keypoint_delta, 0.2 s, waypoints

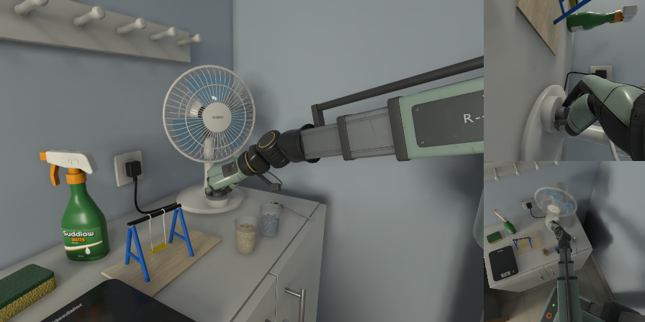R -69 284 726, -24 67 70, -94 1 -33, 13, tips 17 28 124, 16 67 126, 7 45 63, -10 43 56. Camera 334, 0 25 97, 100 0 0

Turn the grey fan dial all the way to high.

R515500507457501485485501487t503523493i503475491m500500500r500500500
